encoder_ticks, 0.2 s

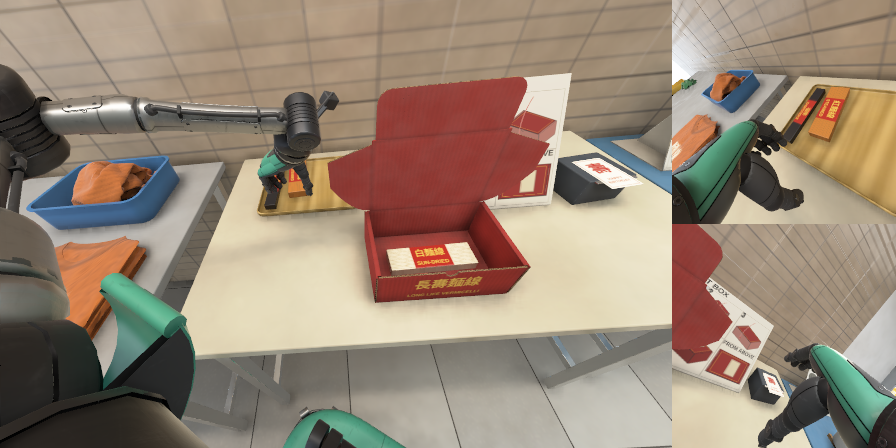R joints 22 29 8 122 42 -58 -3, 584 -262 211, 60 18 -78, 75 21 63, 96, tips 15 -12 123, 21 106 124, 4 106 125, -13 107 122, -28 104 102. L joints 129 65 -127 116 63 -96 139, 494 367 124, 20 -1 -98, -6 -100 0, 66, tips 15 -6 125, 21 -87 126, 4 -88 125, -13 -88 122, -27 -86 110. Torso joints 212. Base. Head 28 38. Camera 146 42 462, 59 38 -72, 47 -88 -8
2298,2381,2142,3432,2526,1392,2014,96,15,-12,123,21,106,124,4,106,125,-13,107,122,-28,104,102,3518,2787,606,3367,2768,957,3627,66,15,-6,125,21,-87,126,4,-88,125,-13,-88,122,-27,-86,110,212,0,0,2048,2371,2477

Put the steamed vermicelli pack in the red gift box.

2301,2382,2142,3433,2526,1389,2015,96,15,-12,123,21,106,124,4,106,125,-13,107,122,-28,104,102,3489,2718,605,3199,2809,976,3631,66,15,-7,124,21,-87,126,4,-88,126,-13,-88,122,-28,-89,109,211,0,0,2048,2371,2477
